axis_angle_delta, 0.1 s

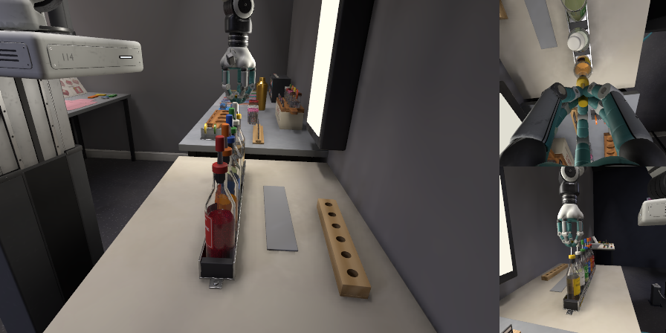R 423 302 271, 0 0 -100, -62 79 0, 10, tips 0 -13 146, 12 -4 146, 8 11 146, -7 10 146, -12 -4 146. Base. Camera 625 -525 401, -17 91 -39, 98 20 4

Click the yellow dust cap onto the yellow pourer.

position: 0.1 0.0 -0.6; gripper: 0.0; thumb: 0.0 1.0 -0.6; index: -1.4 0.3 -0.8; middle: -0.9 -1.3 -0.9; ring: 0.8 -1.2 -0.9; little: 1.1 0.6 -0.7
base: 0.0 0.0 0.0
